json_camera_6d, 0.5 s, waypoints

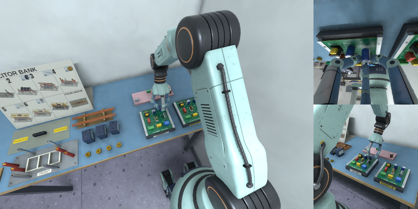R 27 20 715, 6 89 44, 94 9 -33, 20, tips 0 -20 146, 17 10 146, -13 8 145. Base. Camera 1489, 0 -54 -84
{"arm": {"position": [0.027, 0.020, 0.715], "rotation": [0.333, -0.436, 0.836, 0.941, 0.093, -0.327], "gripper": 0.020, "thumb": [0.000, -0.020, 0.146], "index": [0.017, 0.010, 0.146], "middle": [-0.013, 0.008, 0.145]}, "base": [0.000, 0.000, 0.000]}

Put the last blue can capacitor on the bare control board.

{"arm": {"position": [0.028, 0.020, 0.719], "rotation": [0.351, -0.432, 0.831, 0.931, 0.070, -0.357], "gripper": 0.005, "thumb": [0.000, -0.017, 0.145], "index": [0.014, 0.007, 0.145], "middle": [-0.013, 0.007, 0.145]}, "base": [0.000, 0.000, 0.000]}
